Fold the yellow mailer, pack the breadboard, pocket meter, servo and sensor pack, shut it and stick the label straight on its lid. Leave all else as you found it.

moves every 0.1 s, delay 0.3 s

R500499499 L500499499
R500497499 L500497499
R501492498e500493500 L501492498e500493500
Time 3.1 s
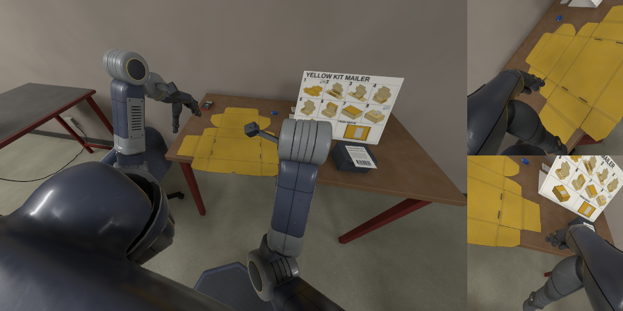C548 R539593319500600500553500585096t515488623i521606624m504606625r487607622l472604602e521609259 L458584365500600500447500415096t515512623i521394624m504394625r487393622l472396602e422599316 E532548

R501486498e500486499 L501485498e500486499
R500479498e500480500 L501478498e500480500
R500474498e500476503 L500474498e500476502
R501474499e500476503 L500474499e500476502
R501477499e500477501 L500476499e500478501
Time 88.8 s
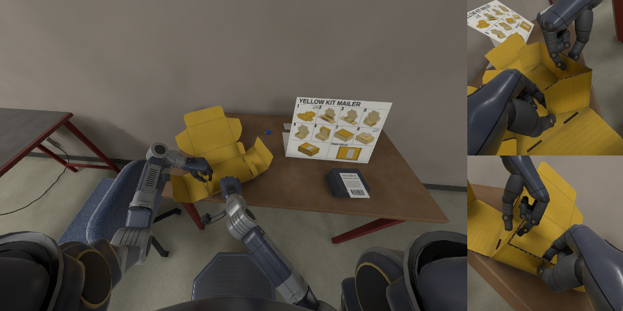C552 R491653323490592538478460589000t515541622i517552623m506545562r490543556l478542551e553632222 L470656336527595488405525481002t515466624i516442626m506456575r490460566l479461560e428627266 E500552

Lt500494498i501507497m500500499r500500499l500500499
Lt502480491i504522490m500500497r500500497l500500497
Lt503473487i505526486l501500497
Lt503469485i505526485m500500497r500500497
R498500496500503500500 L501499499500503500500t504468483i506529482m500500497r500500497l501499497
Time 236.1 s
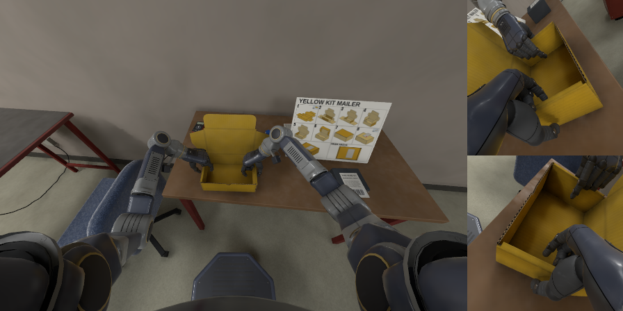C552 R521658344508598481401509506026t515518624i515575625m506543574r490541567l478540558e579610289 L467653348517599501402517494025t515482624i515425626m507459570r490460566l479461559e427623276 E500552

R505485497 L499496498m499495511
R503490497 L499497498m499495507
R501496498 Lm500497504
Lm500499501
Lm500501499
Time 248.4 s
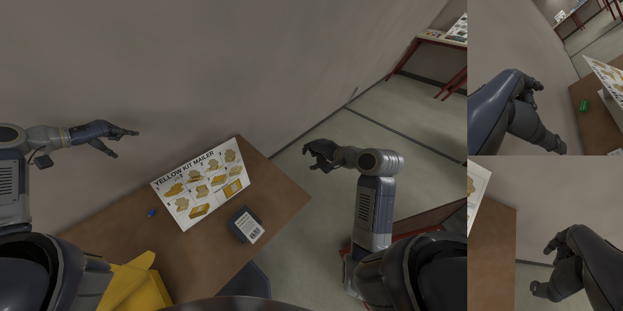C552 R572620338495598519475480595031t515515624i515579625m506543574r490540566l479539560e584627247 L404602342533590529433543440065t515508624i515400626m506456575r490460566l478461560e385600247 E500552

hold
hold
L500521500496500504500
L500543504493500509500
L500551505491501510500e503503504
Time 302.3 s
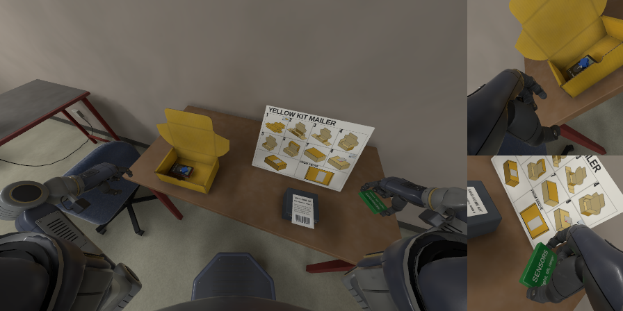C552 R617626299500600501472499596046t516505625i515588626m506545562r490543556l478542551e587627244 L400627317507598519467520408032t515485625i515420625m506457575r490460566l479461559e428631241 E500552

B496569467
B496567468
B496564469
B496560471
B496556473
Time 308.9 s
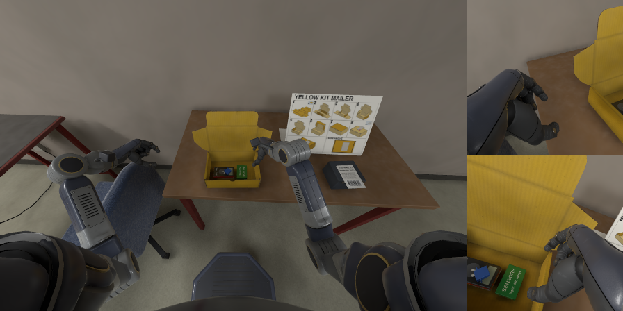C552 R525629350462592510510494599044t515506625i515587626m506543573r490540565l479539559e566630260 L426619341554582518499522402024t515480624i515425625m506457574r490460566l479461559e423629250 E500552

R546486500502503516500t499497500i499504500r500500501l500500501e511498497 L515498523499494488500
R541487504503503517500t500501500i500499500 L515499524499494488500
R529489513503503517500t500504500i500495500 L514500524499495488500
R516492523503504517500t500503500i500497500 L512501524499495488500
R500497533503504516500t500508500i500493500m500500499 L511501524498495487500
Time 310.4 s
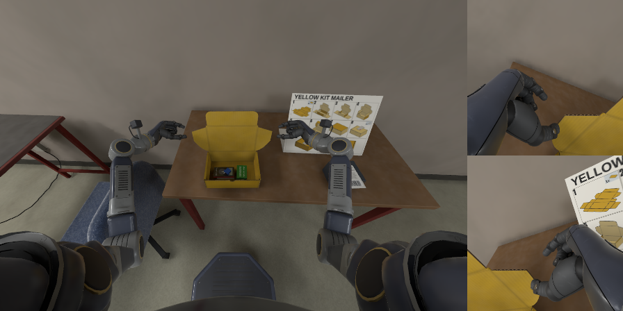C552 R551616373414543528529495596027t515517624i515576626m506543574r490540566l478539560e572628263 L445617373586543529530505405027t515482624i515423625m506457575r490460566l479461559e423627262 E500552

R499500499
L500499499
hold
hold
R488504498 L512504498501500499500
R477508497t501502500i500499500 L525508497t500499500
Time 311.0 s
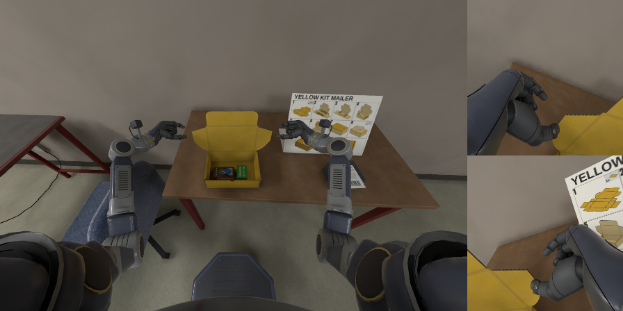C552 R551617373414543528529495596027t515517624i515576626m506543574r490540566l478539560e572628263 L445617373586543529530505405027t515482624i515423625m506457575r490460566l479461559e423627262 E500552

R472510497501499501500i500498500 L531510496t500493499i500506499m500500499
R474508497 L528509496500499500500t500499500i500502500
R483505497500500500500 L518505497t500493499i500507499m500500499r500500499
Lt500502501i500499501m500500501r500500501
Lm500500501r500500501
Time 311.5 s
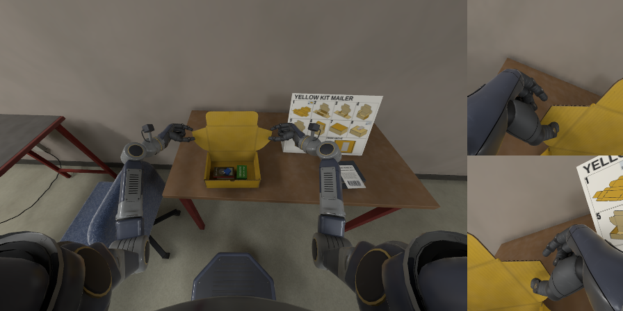C552 R541620373414542528528495596025t515519624i515575626m506543574r490540566l478539560e569629261 L455620372586542529530505405022t515479624i515427625m506457574r490460566l479461559e427629260 E500552

R500500499t500504500i500495500 Lt500499501i500502501
Rt500510500 Lt500495500i500505500
Rt500505500i500494500 Lt500494500i500507500
Rt500504500i500494500 Lt500494500i500506500
Rt500501500i500497500 Lt500495499i500506499
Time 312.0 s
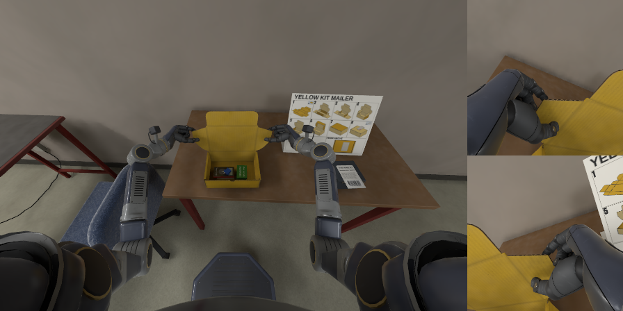C552 R538621372414543528529495596021t515521624i515572626m506543574r490540566l478539560e567630260 L458621372586542530530505405020t515478625i515428626m506457574r490460566l479461559e429630258 E500552

Rt500510498i501491498m500500499r500500499l501500499 Lt501484496i502516495m500500497r500500498l500500498
Rt499503500i499498500m500501500r499500500l501500500 Lt500499500i500501500m500499500r499500500l500500501
Rt500508498i501491498m500500499r500500499l500500499 Li499496501m500500501l500500501
Rt500499501i500500501m500500501r500500501l500500501 Lt499503502i499497502r500500501
R500499498t500502501i500497501 L500499498t500497501i500503501
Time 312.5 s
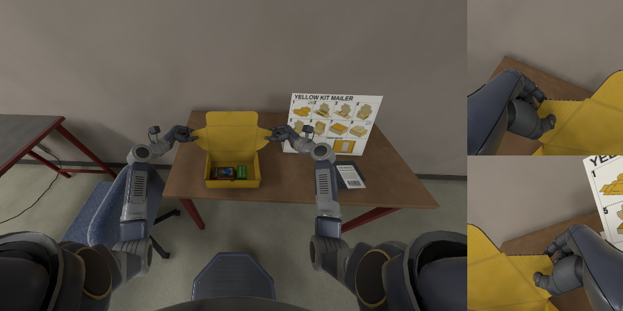C552 R538621372414543528529495596006t515531624i516562625m506543574r490540566l479539559e567630260 L458621372586542530530505405000t516464623i517443623m506457573r490460565l479461558e429630258 E500552

Ri500498501 Lt500495500i500504500
Rt500504500i500496500 L500500498t500497499
Rt500508498i501492498m500500499r500500499l500500499 Lt500490497i501509497m500500498r500500499l500500499
Rt502517494i503483493m500500497r500500497l500500497 Lt499498500i500502500m500500499r500499500l501500500
Rt500503499i500496499m500500499r500500499l500500499 Lt500493498i501508498m500500499r500500499l500500499
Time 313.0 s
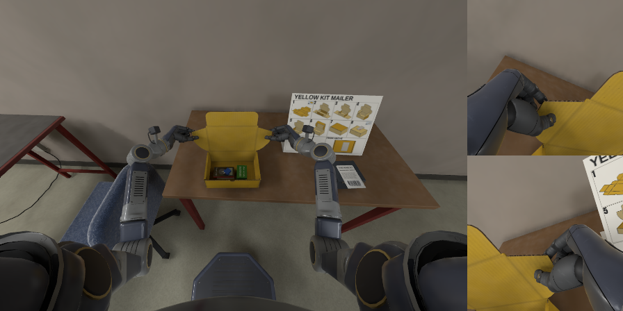C552 R538621372414543528529495596002t515534625i516558626m506543574r490540566l479539560e567630260 L458621372586542530530505405001t515465625i516441626m506457575r490460566l479461560e429630258 E500552

Rt500497501i500502501m500500501r500500501l500500501 Lt502484494i503517493m500500497r500500497l500500498
Rt500503499i500497499m500500501r500500501l500500501 Lt503480491i504520490l501500497
Rt501509497i502490496m500500497r500500497l501500498 Lt502485494i503515493m500500497r500500497
R500500498500501500500t501513495i502486494r500500497 L501499498501499500500t502482492i503518491m500500497r500500497l501499497
R499499495500507499500t503523489i505477488m500500497r500500497l501501497 L501499495500492501500t504471485i506528484m500500497r500500497
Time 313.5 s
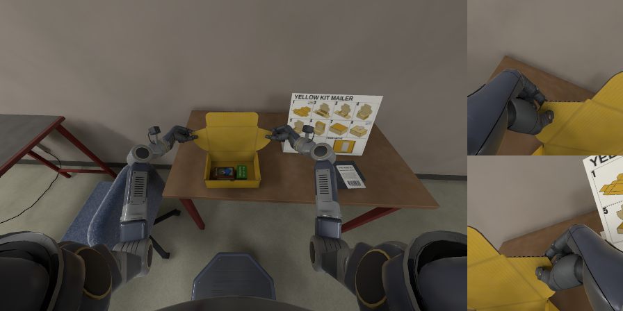C552 R538621372414543528529495596000t515538624i516555625m506543574r490540566l478539559e567630260 L458621371586542530530505405000t515459623i516447624m506457572r490460564l479461558e429630258 E500552

R499499492500514499500t504531483i506470481m500500497r500500497l501500498 L502498492500485502500t504469483i505531481m500500497r500500497l500500498
R498499489500518499500i507469481m500500497l500500498 L503498490500482502500m500500497r500500497l500500498
R497498489500519498500m500500497r500500497l500500498 L503498489500482501500m500500497l500500498
R496498490500518498500m500500497l500500498 L504499490500482501500m500500497r500499498l500499498
R496499491500518498500m500500497r500501497l500501498 L505499491500482502500
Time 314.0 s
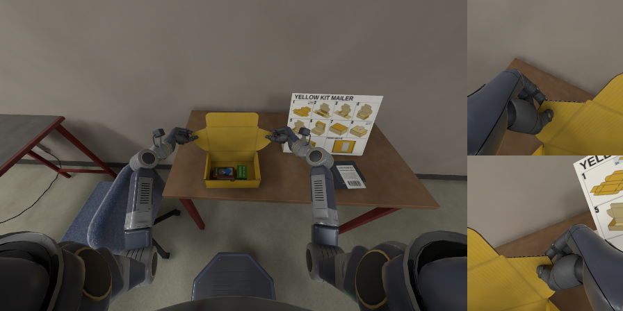C552 R538621370419544539541495591000t515541622i517553624m506544569r490540561l479539556e564631255 L458621370580544542544506410000t515458622i517447624m507456567r490460560l479460554e433632253 E500552

R495499491500518498500 L506499491500482502500t506471484i507532481m500499498l500499499
R493499490500518499500t505529485m500501498l500501498 L507499491500482502500r499499499l500499499
R492499491501518499500m500501498r500501499 L508499491500482502500
R491499492501518498500 L509500492500482502500
R490499492500518498500 L509499493500482502500r500498499
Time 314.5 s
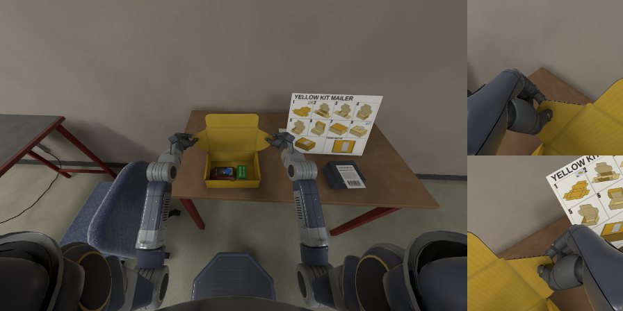C552 R537621367439546564570493572000t514542622i517553624m506544565r490541558l478540553e556634245 L460621366560546566571507430000t514457622i516446624m507456563r491459557l478459552e443634243 E500552

R490499493500518498500i507468480r499501499l500501499 L510499493500482502500
R490499494500518498500 L510499494501482502500
R490499494500516498500t504521490i505474487 L511499494501485501500t505478490i505526487
R489499494499503499500t501508497i501491496r501500500l500499500 L511499494499497500500t502492497i502509496
R489500493498489501500t500499500i500501500r501499501l500499501 L511500493497510499500t500501500i500499500r500501500
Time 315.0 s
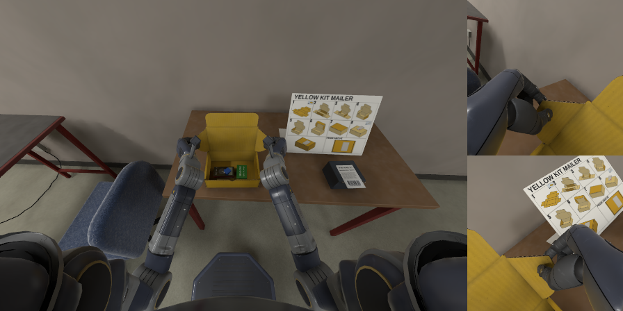C552 R534620363465547581589491544000t515543622i517553625m506545563r490542556l478541551e555634244 L462620363533547582590509458000t514457622i516446625m507455563r490457556l478459551e444634243 E500552

R489501491497483502500t500498500i500501500 L511501492497517499500t499502500i499499500
R489500491497482502500t499500500i500499500 L512500492497519498500t500501500i500501500
R489500493497482502500t500499500i500499499 L512500493497518498500t500502500i500501499
R489500494497482502500t500496500i500501499 L511500494498518498500t500504500i500499499
R489500494497482502500t500484501i500511499m500498503r499500503l500500502 L511500494498518498500t500517501i500489499m500501505r500502503l500500503
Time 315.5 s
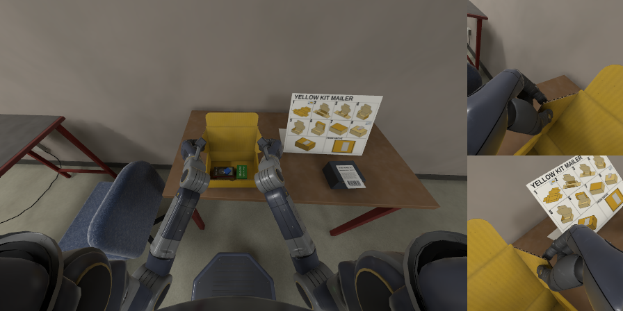C552 R529620360458549577586493551000t515541622i516558626m507545563r491541557l478541551e555634243 L468620359540549577587507451000t514458622i516441626m507455563r490458556l478459551e444634243 E500552

R491499493497482502500t500475501i500518498m500497505r500499503l501499503 L508499494497518498500t500526501i500482499m500501504r500501506l500501503
R503498494498482502500i500517498m500499507r499501505l501498504 L497499495497518498500t500521501i500482498m500501508r500501505l501502506
R516498497498483501500t500491500i500511498m500500506r500500505l501499505 L484498496498517499500t500509501i500488499m500500506l500501503
R522497499498483501500t500500501m500501505 L479497497499517499500t500500501i500494499m500500506r500500502l500500503
R522497500499482501500i500501500m500501504r500499503 L479497499499517499500i500499500r500500502l500500502
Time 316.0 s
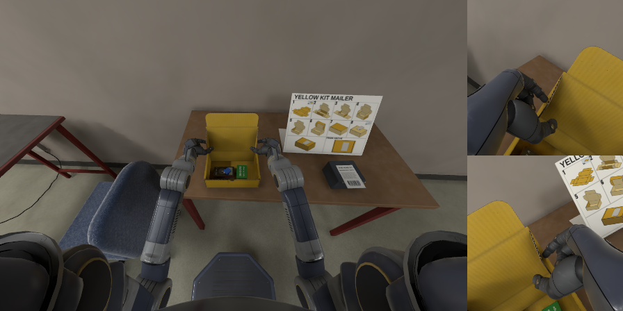C552 R523620356434551556564499577023t515521624i515576625m507542567r490540560l478540554e554634240 L473620356565551557566501425024t515479624i515425625m507456567r490459560l478459554e445634238 E500552

R519497503499482501500i500498501l500500502 L481498503499517499500i500502500r500500502
R517498508499483501500t500498500i500497502 L483498508499518499500t500503500i500503502r500500502l500500501e477496530
R514499514498483501500i500496502r500500501e523493534 L485499514498518499500i500504502r500500502l500500501
R512500519498483501500 L486500518498517499500r500500502
R512501520498483501500 L488500520498516499500
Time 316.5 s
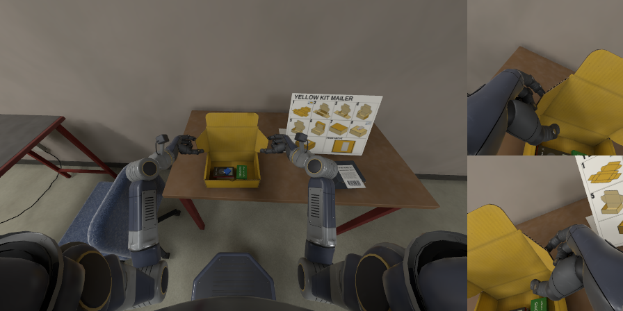C552 R533619356419551531537503593031t515517625i515583624m507544574r490540565l478539559e556634247 L463619355580550533539498408031t515483625i515417624m507457574r490460564l478460558e443634245 E500552

R512500520499483501500 L489500520498516499500l501501501
R512500520499484501500 L489500520499517499500
R511500520498484501500 L489500520499517499500
R510501520498484500500 L489500520498516499500
R510500519499485500500 L490500518499515499500
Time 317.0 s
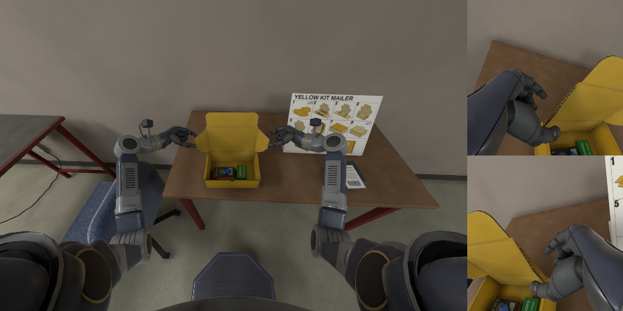C552 R540620365413549502505506600031t515515625i515579626m507544574r490540566l478539560e569627266 L457620364587549504508494401033t514486625i515420626m507457574r490460566l479461560e428627264 E500552

R506500511499491501500 L494499511500509500500
R502499503
hold
L499499497
hold
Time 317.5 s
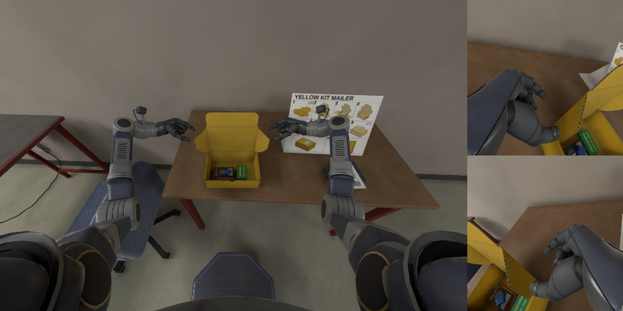C552 R545620373415548479481509598031t515515625i515579626m507544574r490540566l478539560e577614284 L452620372586548482483492402033t515486625i515420626m507457574r490460566l479461560e419614282 E500552

hold
R500501500 L500501500
hold
R501499499
hold
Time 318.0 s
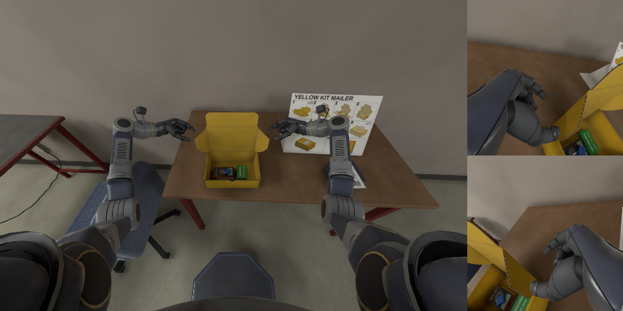C552 R545620373415548480482509598031t515515625i515579626m507544574r490540566l478539560e577614284 L452620372586548482484492402033t515486625i515420626m507457574r490460566l479461560e419614282 E500552

hold
hold
R484502496502500499500 L516502499501501500500
R469504493504500499500 L531504497
R467503488 L532502491501501500500
R473500486 L526499487
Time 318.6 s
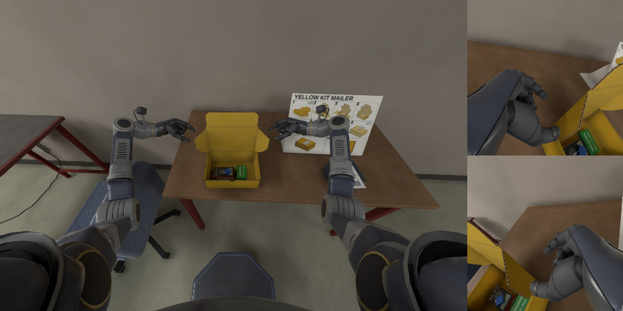C552 R545620373415548480482509598031t515515625i515579626m507544574r490540566l478539560e577614285 L452620372586548482484492402033t515486625i515420626m507457574r490460566l479461560e419614282 E500552

R474499489 L526499489t501500500
R475499494 L525499494
R484499497t501499500 L516499498
R493500499500501500500t501504500i500496500 L507500499500499500500t502496500i500505500
R494500501500508499500t501505499i500495499 L506500501500492500500t501495500
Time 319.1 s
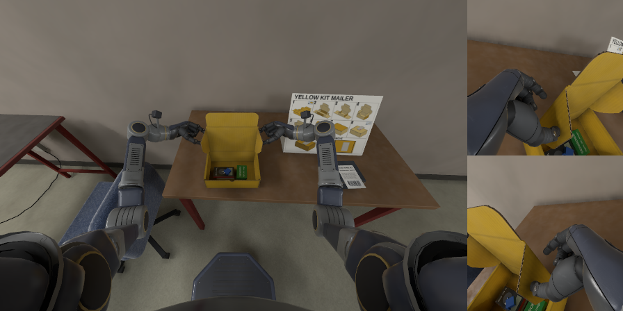C552 R530622369415549482482506598031t514515625i515579626m507544574r490540566l478539560e571620279 L467621369585549482483493402033t514486625i515420626m507457574r490460566l479461560e425620278 E500552

R491500502500515499500t502516498i502485498m500500497r500500497l501500498 L509500502500485501500t501491500i500508500e506510485
R491500501500517499500t503527494i503475494l501500497 L509500501500483501500t500488500i500506500e507512482
R493500501500517499500t503529492i503474492m500500497r500500497 L506499501500483501500t500489500i500510500
R496499501501515500500t504529489i504472488m500500497r500500497l501500497 L504499501500485501500t501489500i500502500
R499498501501512500500t502520492i503479491m500500497r500500497 L502499501500488501500t502489497i502515496m500500499r500500499l500500499
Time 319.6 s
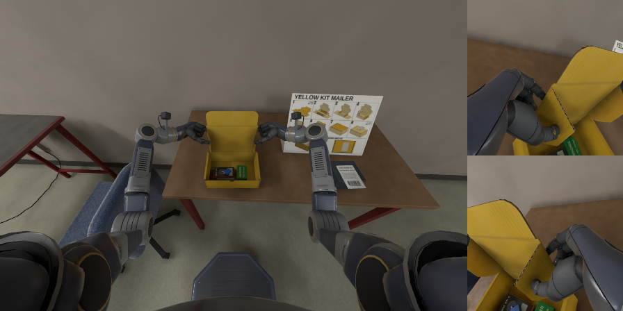C552 R524622369414550491493506600022t515520624i516572625m507544574r490540565l479539559e568624275 L473622369586549491493493400026t515482625i515426626m507457574r490460566l479461560e427623274 E500552

R500498500500511500500t501519493i503483493m500500497r500500497l500500498 L500500500500489501500t503477492i504527490m500500497r500500497l500500497
R500498500500510500500t500512496i502489497m500500497r500500497l500500498 L500500500501490500500t504469486i506535484l501500497
Rt499505499i499496499m500500497l500500498 Lt503480492i503519492m500500497r500500497
Rm500500497r500501497l500501498 L500498499500498500500t501489497i501508498m500500497r500500497l501499497
Rt500508498i500492498m500500497l500501498 Lt500495499i500504500m500500497r500500497
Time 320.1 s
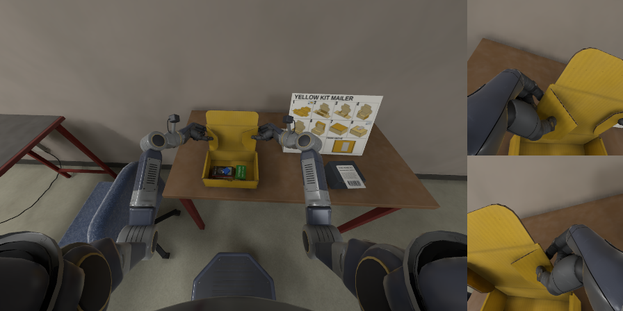C552 R522622371415551513519506598000t517539621i518554621m507544568r490540560l479539555e563628267 L474621371585551513519493402005t515468623i516440624m507457573r490460565l479461559e432627267 E500552

Rm500501498 Lt501493498i501506499m500500497r500500497l500500498
Ri502491497m500501498r499501499l500501499 Lt502491497i502509497m500500497r500500497l500500498
R500500498t501510497i502489496r499502499 Li502510497m500500497l500500498
Rl500501499 L500499499t502490497m500500497r500499498l500499498
hold
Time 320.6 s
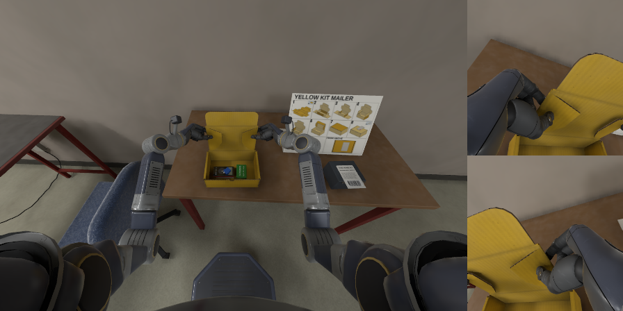C552 R522621372416551517523506597000t515539622i516555623m507544564r490541557l479540552e563629266 L474621372584551518524493403000t515462622i517445623m507456568r490460560l479460554e433628266 E500552

Rr500501500 Lt502489497i501510497m500499498r499499498l500499499
Lt502488496i501511496r499499499l500499499
hold
R501500498500496500500t501505498i501494498 L499499498500504500500t501494498i501506498
R504500497500489500500t500500499i500499500e511494511 L496500497500512500500t501500500i501500500m500501501r501500500l500501501
R507500497500484500500t500498500i500501500 L493499497500517499500t500501500i500499500
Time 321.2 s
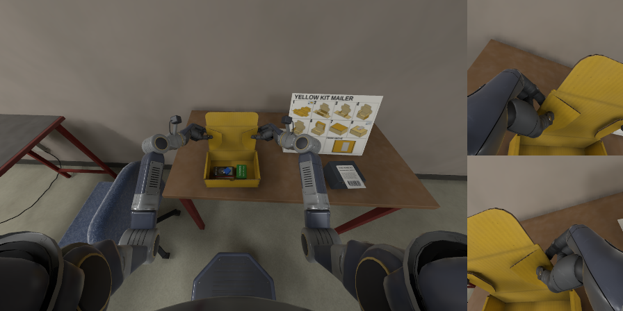C552 R522622372416551517523506597000t515539622i517555623m507545562r490543556l478542551e563629266 L474621372584551518524493403000t515462622i516446624m507455563r490459557l478459551e433628266 E500552

R509499497500482501500t500498500i500503500 L492499497500518499500t500502500i500498500
R508498497500481501500t500501500i500499499 L492499496500518499500t500499499i500502499
R508498496501481501500t500501500i500499499 L492499495500519498500t501499499i501502499
R516498497501486501500t500492500i499507500m500500502r500499502l500499501 L484498496501515498500t501507500i500494499m500500502r499501502l501500502
R529498498500494501500t500478501i499521501m500499507r500500504l501498505 L471498497t501519501i499481500m500500504r500503503l501502503
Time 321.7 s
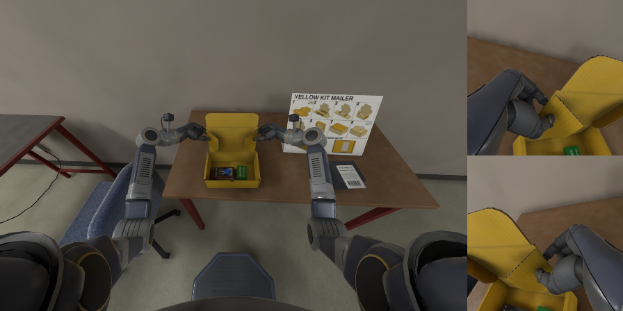C552 R525622370414550495498506600002t515535623i516560625m507545562r490543556l478542551e567625272 L472621370587550496499493400002t514466623i516441625m507456564r491458557l478460552e428624272 E500552

R533498496502497497500t500475501i499524501m500499505r500499504l500499504 L466493491502500504500t500524501i498474500r500501505l500501505
R525498492507496491500t500483501i500515501m499500506r500497504l501498504 L473481481504497510500t500517501i499482501m499500506r500500504
R518498489509495487500t500499500i500499500m499500506r500498504l501499504 L484473470506496514500t500501500i500499500m499500506r500500503l500500502
R515499488510494486500t500496500i500503500r500498503l501500504 L494472461507495516500t500501500i500500501m500500505r500500502l501500502e495509478
R515500489510494486500m500500503r500500502 L503472460507495516500i500499500r500500502
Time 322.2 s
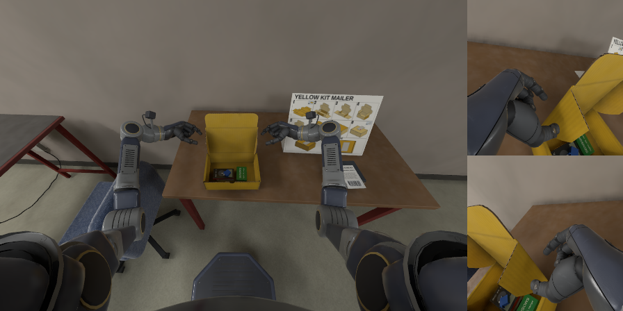C552 R537621367417553482481504598034t515513624i515581625m507544568r490542560l478540555e574620278 L459619366584552484484495401033t515486624i515420625m507457568r491460561l478461556e422619277 E500552

R515500489510494486500r500500502 L511471464507496515500i500498500m500500501l500500502
R515500488510494486500t500497500i500503500l500500501 L519470473507496515500t500499500i500501499r499500502
R515500489510494486500r500500502 L528468483507496515500i500502500
R514499489510494486500t500497500i500503500 L535467491507496515500
R514499488510494486500 L537469496507496515500
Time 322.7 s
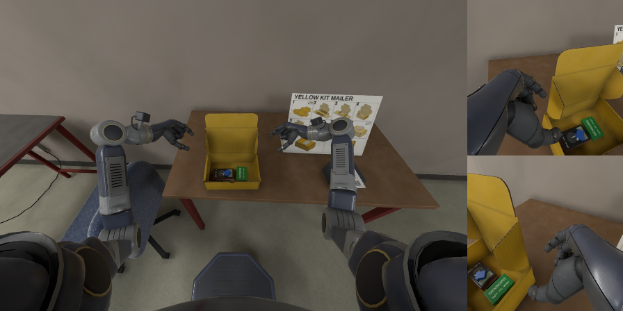C552 R546622362436576486470492595042t515508624i515586625m506544574r490540565l479539559e577620277 L459605348566575500494505400037t515489624i515418626m506457574r491460565l479461559e421624268 E500552

R515500488510494486500 L537474503507495515500t500497500i500503500r500499500
R515500488510494486500 L537480511508495515500t501489499i501511499m500500498r500499498l501500498
R511500490508496489500e505502491 L536486519508496515500t500496500i500504500m500499500r500499500l501500500
R505500495504498495500 L535491525507496515500t500502500i500497500m500500501r500500501
L532494530507495515500t499502501i499497500l500500501e518471532
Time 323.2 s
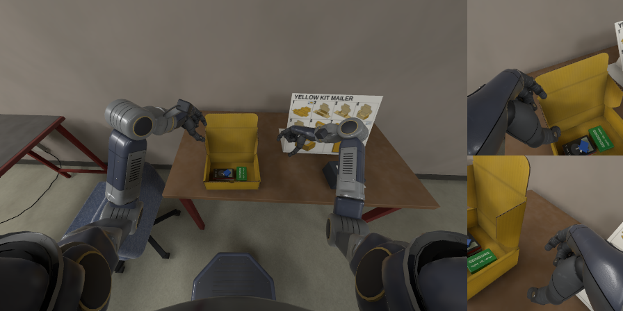C552 R555623357459591496456484588046t515505624i515589625m506544574r490540566l479539560e580621272 L476590347541590516499518402032t515486624i515421626m506457574r490460566l478461560e420615282 E500552

L527496534508495515500e518472527
L518496536508495514500t500499500e516475522
L509495537507496513500
L502495529505497510500
L499497513
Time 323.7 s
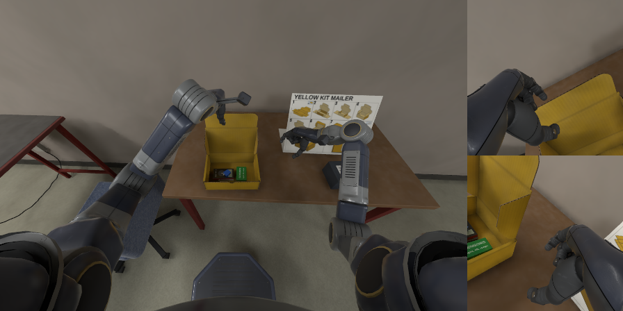C552 R557624355466594500452483586046t515505624i515589625m506544574r490540566l479539560e581622269 L492586364512594531501531405028t515483625i515423625m506457574r490460566l479461560e429599301 E500552

hold
hold
hold
hold
R499499499
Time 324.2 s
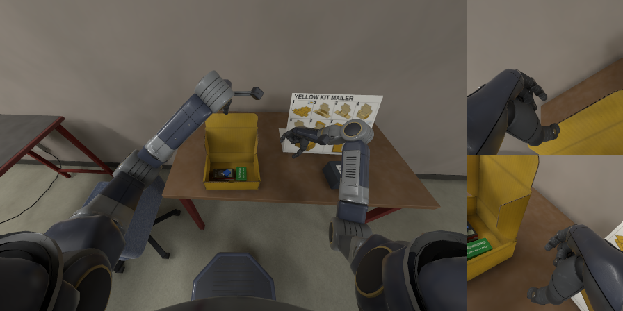C552 R557623355466594500452483586046t515505624i515589625m506544574r490540566l479539560e581622270 L493584374500593537500537407027t515482624i515423625m506457574r490460566l479461560e433592306 E500552

R499498498
hold
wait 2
L499511495501500500500
L498523492
L498527491t500493499i501507499m500500499r500500499l500500499
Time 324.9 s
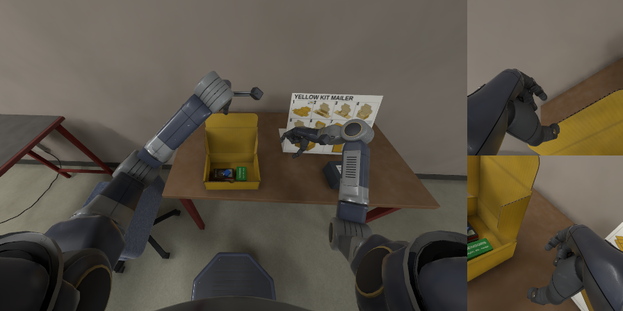C552 R557623355466594500452483586046t515505624i515589625m506544574r490540566l479539560e581622270 L493584374500593537500537407027t515482624i515423625m506457574r490460566l479461560e433592306 E500552

L499524492501499500500t500497500i500503500m500499500r501500500l501500500
L499515493504499500500t500490500i500509500m500500501r500500501
L499506493505500500500t500496500i500504500m500500499r499500500
L499501493t501484496i502517496m500500497r500500497l500500498
L499500493503500500500t500498500i500503500m500500501r501500500l499500500e496501497
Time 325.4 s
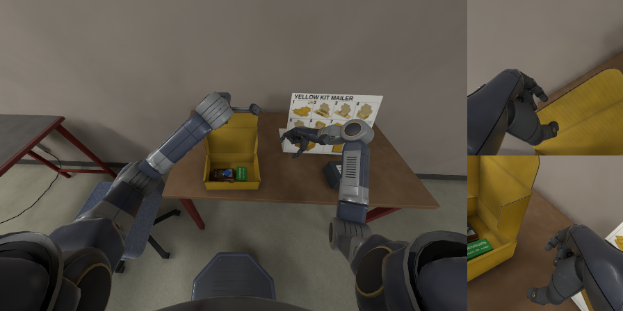C552 R557623355466594500452483586046t515505624i515589625m506544574r490540566l479539560e581622270 L493595371500593538501538407021t515478624i515428625m506456574r490460565l479461559e431600301 E500552

L499501492508500501500t499501501i499500501m500500502r500500501
L499502490515500501500t499503502i499493502l500500501
L499503488518500500500t500499501
L500504488518500500500t500496500
L500505489519500500500t500495500
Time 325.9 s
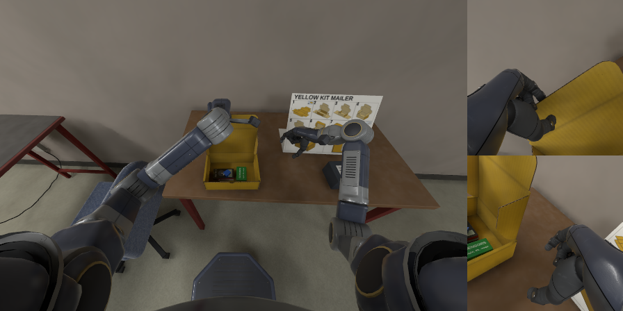C552 R557623355466594500452483586046t515505624i515589625m506544574r490540566l479539560e581622269 L492597368499588547500547412009t515470623i516436625m506457574r490460566l478461559e429604297 E500552

L499505490519500500500t500496500e491518474
L499506490518500500500t500496500e492516475
L499507491518500500500t500497500e494515475
L499508492519500500500t500496500e495513476
L499509492519500500500i500501500e495509480
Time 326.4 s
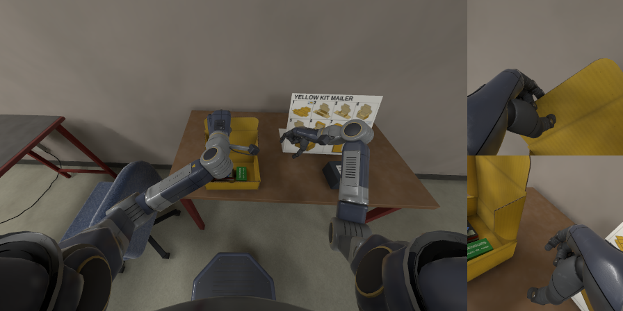C552 R557623355466594500452483586046t515505624i515589625m506544574r490540566l479539560e581622270 L492598364499567574500574433008t515466624i515431626m506456575r490460566l478461560e424616284 E500552

L499511493518500500500t500497500
L499512494518499500500t500496498i501509498
L499513495518499500500t502484493i503525493m500500497r500500498l501499498
L499514496515500501500t502484493m500500498l501500498
L499519496502500501500t501496499i501507500m500501500r500500499l500501500
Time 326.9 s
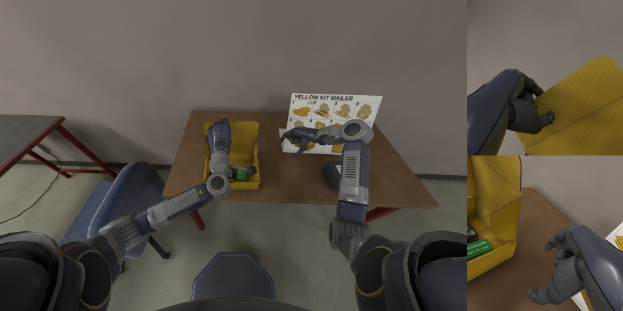C552 R557623355466594500452483586046t515505624i515589625m506544574r490540566l479539560e581622270 L493601360500538593500593462005t515461624i515426626m506456575r490460566l478461560e421622272 E500552

L499525495489500500500t499510503i499491502m500500502r500500502l500500501
L499527492483500500500t499514504i499487502r500500502
L499528491481499500500t499511502i500492500r500500501l500500501
L498524494480499500500t500520501i501494499
L498520500480500500500t500520501i501499499
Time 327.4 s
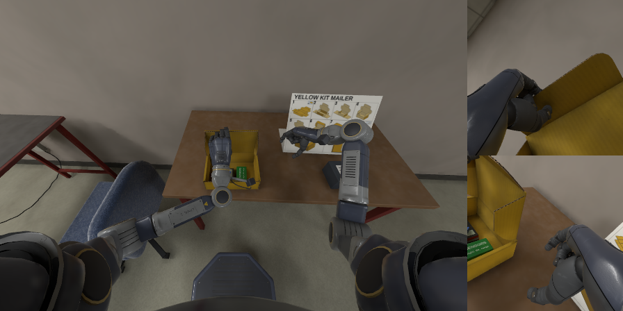C552 R557623355466594500452483586046t515505624i515589625m506544574r490540566l479539560e581622270 L493608357500526597500597474000t516455622i515428626m506457574r490460565l479461559e421623268 E500552

L498517505480500500500i501505500
R498501497501500500500t500505500i500496500 L498515507481500500500i501510501
R493507478507502500500t500506500i500495500r500501499 L498511504487500500500i501512501
R488514458512504501500t501516500i501485500m500500497r500500498l500500498 L499503500t500501500i501514501
R485516448515504502500t500504500i500495500m501500500r500501500l501500500 L498487492i501514501
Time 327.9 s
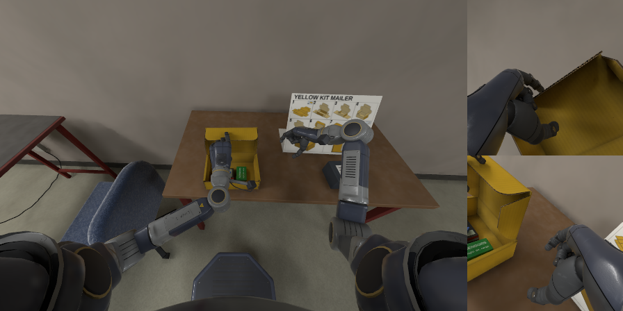C552 R557623355466594500452483586046t515505624i515589625m506544574r490540566l479539560e581622270 L493619354500556583500583444035t515481624i515406624m506456574r490460566l478461560e423627262 E500552

R484516449516504502500t500506500i500495500m500500501r500500501 L498470485i501513500e501498507
R479517454515504501500t499502500i499496500l500500501 L498462481i500509500e503497511
R476517461514504501500 L499460480i500505500e505497512
R483512475510503501500t500503500i500497500e452490460 L499473485i499501500e505497509
R493505489t501508499i501491499m500500499r500500499l500500499e486494481 L500489493i499495500e502498505
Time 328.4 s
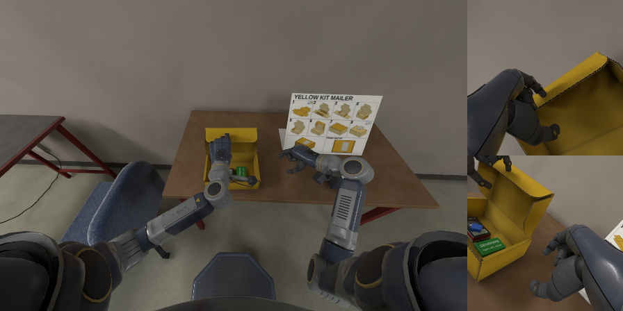C552 R551630336465591523458463583030t515515624i515578626m507544574r490540566l479539559e559634244 L493615352500565576500576435031t515483625i516419625m506456574r490460566l478461560e424627264 E500552

Rt500501500i500499500m500499500r499500500l501500500e506500494 Li499495500e501499501
Rt500499500m500500501r500500501 Li500499500
Rm500500501r500500501e508501497 L500500500i500503500
Li500504500
R498500498501500500500t500502500i500497500e507500494 L499499499499500500500t500504500i500499500
